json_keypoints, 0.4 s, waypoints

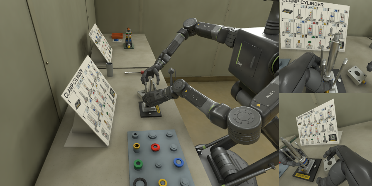R 511 -186 83, 0 85 -53, 100 0 0, 60, tips 15 9 124, 24 84 125, 6 84 125, -10 40 66, -22 39 59. L 546 -28 66, 13 -66 -74, -98 -19 0, 22, tips 15 -20 124, 15 -70 126, 7 -43 68, -9 -41 61, -21 -40 55. Base. Camera 678 780 614, -8 -85 -53, -100 8 2
{"right": {"points": [511.3, -288.1, 146.4, 471.6, -186.4, 82.6, 551.2, -186.5, 82.7], "thumb": [15.0, 9.3, 124.4], "index": [23.8, 84.1, 125.4], "middle": [6.4, 83.8, 125.1], "ring": [-9.6, 40.3, 65.8], "little": [-21.6, 38.7, 59.4]}, "left": {"points": [530.7, 50.3, 155.3, 525.2, -32.5, 66.0, 566.5, -24.5, 66.0], "thumb": [15.1, -19.8, 124.2], "index": [14.7, -70.3, 125.6], "middle": [6.6, -43.4, 68.5], "ring": [-9.5, -41.0, 60.8], "little": [-21.3, -40.2, 55.5]}, "base": [0.0, 0.0, 0.000]}

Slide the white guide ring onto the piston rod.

{"right": {"points": [511.4, -287.9, 146.6, 471.7, -186.2, 82.8, 551.3, -186.3, 82.8], "thumb": [15.1, 8.5, 124.4], "index": [23.8, 83.3, 125.4], "middle": [6.5, 83.1, 125.1], "ring": [-9.7, 41.1, 65.3], "little": [-21.4, 38.7, 59.5]}, "left": {"points": [531.2, 51.0, 154.5, 522.8, -32.4, 65.3, 569.9, -23.3, 65.3], "thumb": [15.3, -14.4, 124.2], "index": [14.8, -76.8, 125.5], "middle": [6.5, -43.5, 69.0], "ring": [-9.5, -41.1, 60.6], "little": [-21.1, -40.2, 55.5]}}
